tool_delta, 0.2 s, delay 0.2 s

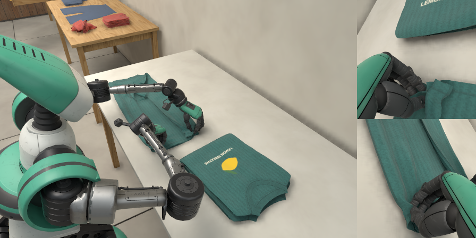R -134 776 853, 0 100 0, 30 0 95, 0, tips 16 48 119, 21 60 124, 4 57 123, -13 58 122, -27 60 109. L 38 774 947, 0 100 0, -96 0 29, 5, tips 15 -36 125, 22 -56 126, 4 -56 125, -12 -55 122, -28 -59 109. Base. Camera 793, -2 60 80, 100 4 0

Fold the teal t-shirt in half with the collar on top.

R500504503500500500501t503517492i500484494m501494499r500498500l500497499 L500505504499500500496t500496499i499504499m500508499r500508500l501508500 B500500500
